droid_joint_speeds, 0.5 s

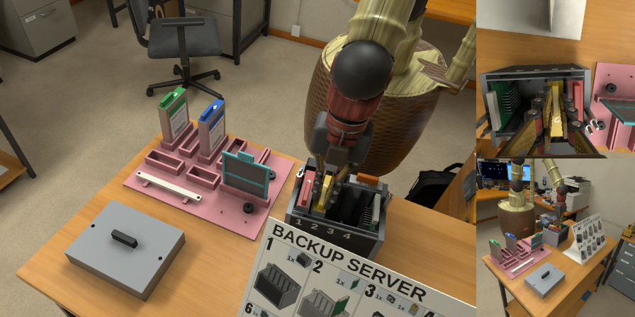R joints -14 9 33 96 0 41 -8, 542 125 184, 1 0 -100, 36 -93 0, 10. Torso joints 252. Camera 991 269 737, -54 -43 -72, -64 77 2

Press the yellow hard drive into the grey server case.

[0.00, 0.05, -0.06, 0.03, 0.00, -0.02, 0.00, 1.00, -0.001]
